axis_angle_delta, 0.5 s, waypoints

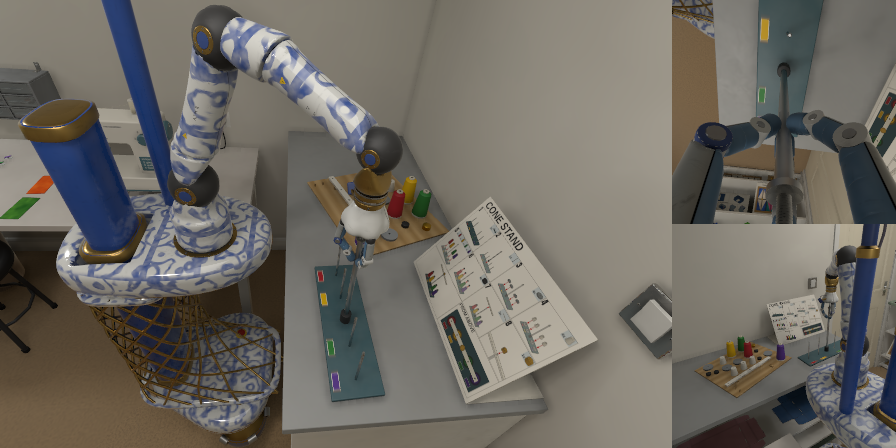R 425 -205 1102, 0 0 -100, 93 -36 0, 6, tips 0 -11 146, 10 5 146, -9 6 145. Base. Camera 287 -667 1603, 13 74 -66, 99 -10 9

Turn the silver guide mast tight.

position: 0.1 0.0 0.1; rotation: 0.00 0.00 -1.00 61.4; gripper: 0.0; thumb: 0.0 1.3 -0.7; index: -1.7 -0.8 -1.1; middle: 1.4 -0.9 -0.9
base: 0.0 0.0 0.0
